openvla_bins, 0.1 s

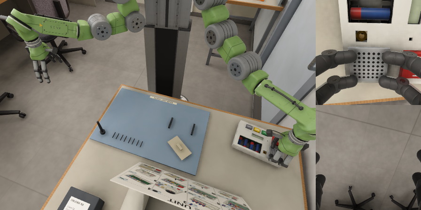R -537 -177 928, 0 60 80, -8 80 -60, 126, tips 18 -74 147, 18 74 147, -18 74 147, -18 -74 147. L 491 207 772, 1 60 80, 47 -70 53, 29, tips 18 23 130, 18 -21 130, -18 -22 130, -18 22 130. Base. Camera 1579, 0 -60 -80

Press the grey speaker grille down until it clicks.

128 128 128 128 128 128 255 128 128 128 128 128 128 128 128 128 128 128 128 128 129 130 128 128 128 49 128 133 131 128 118 133 128 118 133 128 138 133 128 128 128
